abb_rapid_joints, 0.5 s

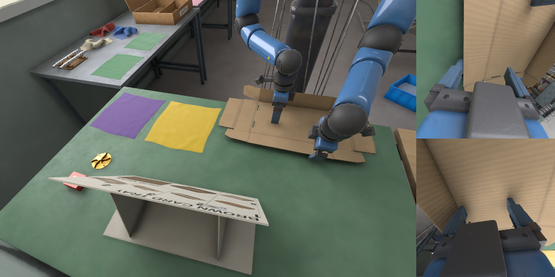R joints -36 -15 109 2 -97 -53, 277 -62 19, -6 0 -100, 100 -1 -6, 93. L joints -17 17 72 8 -114 -72, 421 80 36, -43 0 -90, -90 1 43, 94. Torso joints 751. Base. Camera 911 -94 578, -59 -27 -76, -32 94 -9
T_ROB_R: MoveAbsJ [-35.9,-15.1,109.4,2.1,-97.2,-53.3], vmax, fine, tool0;
T_ROB_R: g_MoveTo 93.4;
T_ROB_L: MoveAbsJ [-17.3,17.0,72.2,7.9,-113.5,-71.6], vmax, fine, tool0;
T_ROB_L: g_MoveTo 94.0;
Set_torso [750.8];
Set_base [0.0,0.0,0.0];

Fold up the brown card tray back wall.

T_ROB_R: MoveAbsJ [-35.5,-14.5,106.9,2.4,-95.8,-53.6], vmax, fine, tool0;
T_ROB_R: g_MoveTo 94.0;
T_ROB_L: MoveAbsJ [-17.2,17.2,71.7,7.9,-113.5,-71.7], vmax, fine, tool0;
